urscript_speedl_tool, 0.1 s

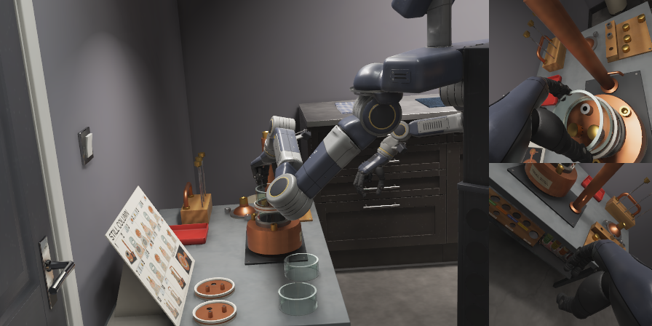R 394 649 2024, -1 100 0, -100 -1 -5, 35, tips 15 22 124, 24 72 125, 6 72 125, -10 40 66, -21 39 59. L 41 545 1826, -1 100 -1, 47 -1 -88, 94, tips 15 8 124, 24 -102 125, 6 -100 126, -10 -43 56, -22 -42 51. Base. Camera 753, -2 24 97, 100 8 0

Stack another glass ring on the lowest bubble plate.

speedl(in_tool([0.000, 0.000, 0.000, 0.00, 0.00, 0.00]), a=5) # right
rq_move(160) # right
set_thumb([0.000, 0.000, 0.000]) # right
set_index([0.000, 0.000, 0.000]) # right
set_middle([0.000, 0.000, 0.000]) # right
set_ring([0.000, 0.000, 0.000]) # right
set_little([0.000, 0.000, 0.000]) # right
speedl(in_tool([0.003, -0.002, 0.025, 0.00, 0.00, 0.00]), a=5) # left
rq_move(45) # left
set_thumb([0.000, 0.015, 0.000]) # left
set_index([-0.009, -0.002, 0.002]) # left
set_middle([0.000, 0.000, 0.000]) # left
set_ring([0.000, 0.000, 0.000]) # left
set_little([0.000, 0.000, 0.000]) # left
set_base([0.000, 0.000, 0.00])
